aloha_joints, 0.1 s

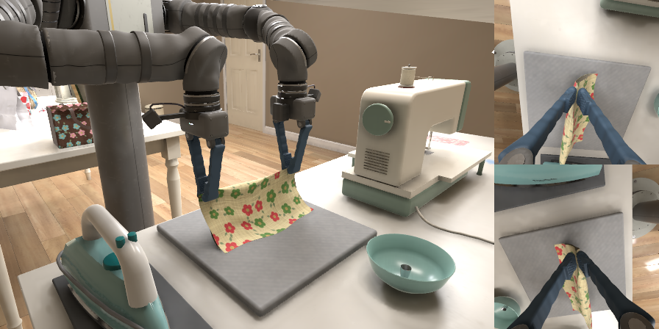R joints 63 57 -75 113 107 -107 29, 463 -278 120, 1 -1 -100, -87 50 -1, 2. L joints 85 -3 -104 61 -115 90 -83, 577 -84 120, 1 -1 -100, 87 -50 1, 2. Camera 754 -794 386, -35 87 -34, 93 37 -1
[1.489, -0.048, -1.809, 1.059, -2.000, 1.569, -1.445, 0.01, 1.093, 0.989, -1.310, 1.973, 1.865, -1.867, 0.499, 0.02]

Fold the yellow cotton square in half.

[1.459, 0.070, -1.833, 1.310, -2.057, 1.525, -1.279, 0.02, 1.021, 0.990, -1.352, 2.094, 1.764, -1.823, 0.607, 0.04]
